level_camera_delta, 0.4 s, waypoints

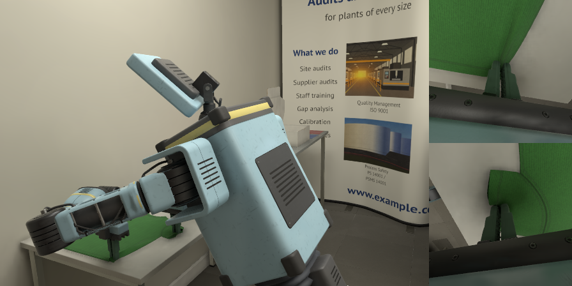R -173 600 1351, 0 100 0, -88 0 48, 4. L -364 601 1166, 0 100 0, 87 -1 -50, 5. Base. Camera 616, -1 19 98, 100 4 0

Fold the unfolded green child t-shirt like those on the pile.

R493483503499500497501 L499496501498500496501 B500500500
